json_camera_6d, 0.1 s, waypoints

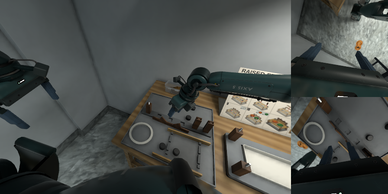R 139 72 507, -18 63 75, 82 -33 47, 45. L -336 38 341, 0 74 67, -10 67 -73, 110. Base. Head 16 42. Camera 539, 0 -74 -67
{"right": {"position": [0.139, 0.072, 0.507], "rotation": [-0.543, -0.701, 0.462, 0.821, -0.327, 0.468], "gripper": 0.045}, "left": {"position": [-0.336, 0.038, 0.341], "rotation": [0.995, 0.066, -0.073, -0.098, 0.671, -0.735], "gripper": 0.110}, "base": [0.000, 0.000, 0.000], "head": [0.276, 0.733]}

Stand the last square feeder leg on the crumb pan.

{"right": {"position": [0.089, 0.046, 0.543], "rotation": [-0.703, -0.642, 0.306, 0.672, -0.458, 0.582], "gripper": 0.045}, "left": {"position": [-0.336, 0.038, 0.340], "rotation": [0.995, 0.066, -0.073, -0.098, 0.671, -0.735], "gripper": 0.110}, "base": [0.000, 0.001, 0.000], "head": [0.262, 0.733]}
